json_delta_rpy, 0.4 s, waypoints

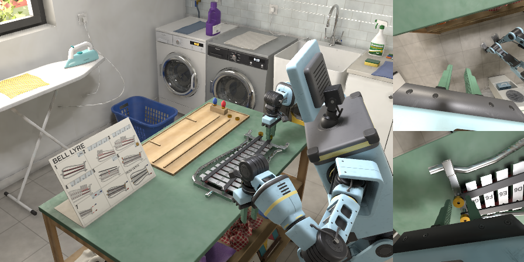R 322 -369 68, -2 0 -100, 53 85 -1, 33. L 399 388 197, 1 -1 -100, -80 -59 0, 29. Base. Camera 408 1421 1145, 14 -85 -51, -99 -16 0

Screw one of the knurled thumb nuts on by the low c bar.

{"right": {"position": {"x": 15.1, "y": -12.6, "z": 23.8}, "rotation": {"roll": 0.1, "pitch": -0.3, "yaw": 1.8}}, "base": {"forward": -0.1, "left": 0.2, "turn_left": 0.0}}
